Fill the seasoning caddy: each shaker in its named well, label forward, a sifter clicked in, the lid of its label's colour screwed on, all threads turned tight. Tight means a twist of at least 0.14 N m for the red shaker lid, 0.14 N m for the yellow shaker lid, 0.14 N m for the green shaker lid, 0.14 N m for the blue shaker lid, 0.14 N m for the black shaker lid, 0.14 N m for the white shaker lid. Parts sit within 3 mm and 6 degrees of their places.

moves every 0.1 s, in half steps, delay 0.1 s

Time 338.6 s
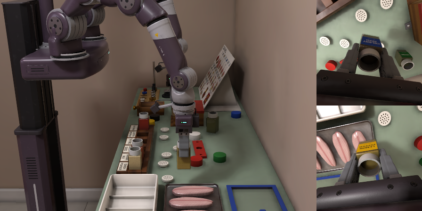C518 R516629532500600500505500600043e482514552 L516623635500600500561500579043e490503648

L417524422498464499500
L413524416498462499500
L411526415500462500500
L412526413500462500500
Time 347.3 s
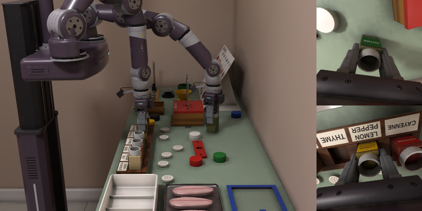C518 R481645632500600500504500600043e471520624 L555649655500600500550500587043e503546665

hold
hold
hold
R498488499
R498468499
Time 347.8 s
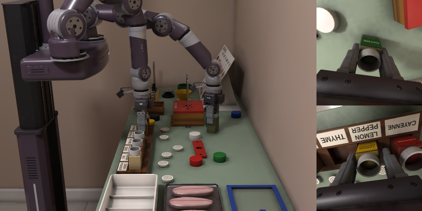C518 R481646632500600500504500600056e471520624 L555649655500600500550500587043e503546665

R500450500
R498440499
R500440496500502500500 L496486499
R502448490500504500500 L494464498500498500500
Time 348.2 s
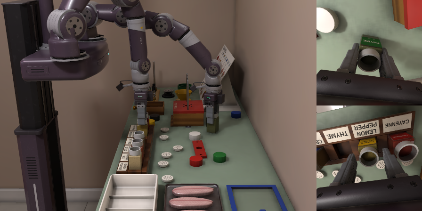C518 R481637632500600500504500600056e469511623 L555649655500600500550500587043e503546665

R506460474500512500500 L484440492500496500500
R510470452500524500500 L464428482500494500500
R517480425500536500500 L438426467500490500500
R522490401498546499500 L415430454500486500500
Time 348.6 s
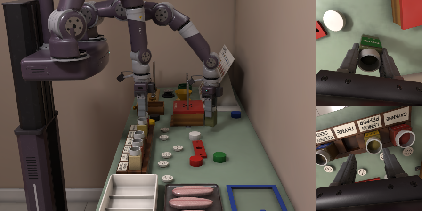C518 R482628627500600500513500599056e468503617 L552639654500600500548500588043e503532663

R526498386498554499500 L397440446501482503500
R529504378500558500500 L386452440501480503500
R531510377500558500500 L382462438499480502500
R531516377498560499500 L380468440499480502500e452440447
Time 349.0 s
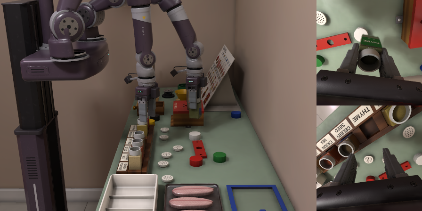C518 R488627604500600501548499588056e475502600 L532627643501600500536499593043e496511655

R529526378498560499500e523530404 L382476440499478502500e451452444
R530538376498560499500 L382484440499478502500e446464440
R530548376498558499500 L382496440499480502500e443480437
R531552377496558499500 L382502440499480502500
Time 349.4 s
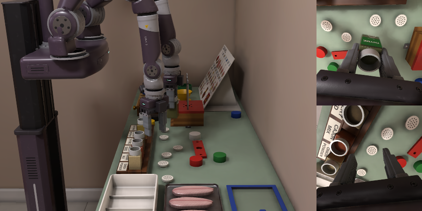C518 R495633579500600501580500560056e479508580 L508622630501600500522500598043e485501643

R528556386496554500500 L388514445501480503500
R525558400496548499500 L403526453499484502500
R518554423498538499500 L426538464499488502500
R511548451498526499500 L451548478499492502500
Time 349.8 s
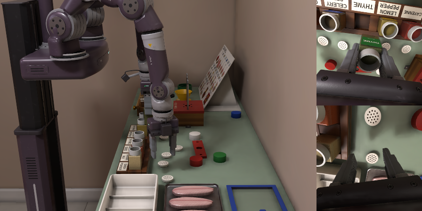C518 R501644555499600501597500526056e482520563 L486625617501600500509500600043e474500630

R506534474496514499500 L472550489500494500500
L486548497
R501502498 L495536502498500499500
L497516503
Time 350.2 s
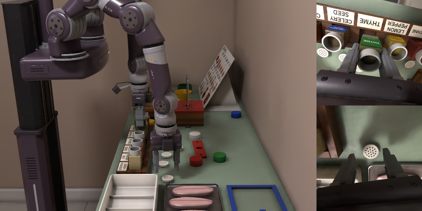C518 R503651548500600500599500513056e483528558 L480635614500600501504499600043e471510623

hold
hold
hold
hold
hold
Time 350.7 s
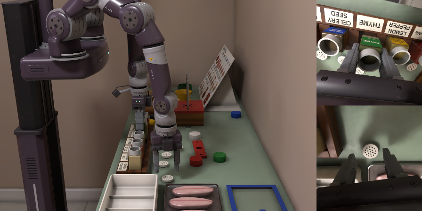C518 R503651547500600500599500513056e483528558 L479638614500600500505500600043e472512623

R499496504 L500498504
hold
hold
R499498504
hold
